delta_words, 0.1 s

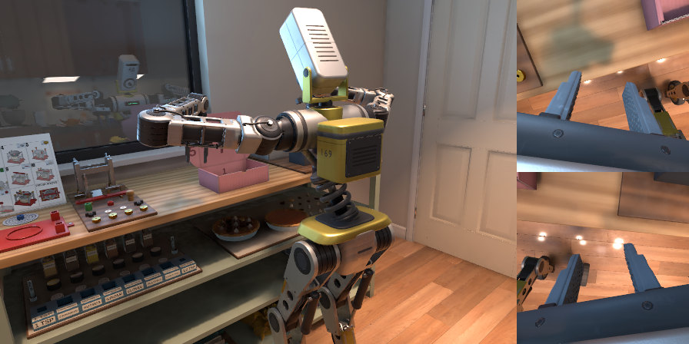R 206 257 1484, -13 96 24, 58 -12 81, 49. L -235 278 1220, -14 96 23, 99 11 10, 51. Base. Camera 453, -1 27 96, 100 4 0

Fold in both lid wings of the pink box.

R left 4 away 3 ccw 1 L left 2 up 2 away 5 cw 1 B500500500
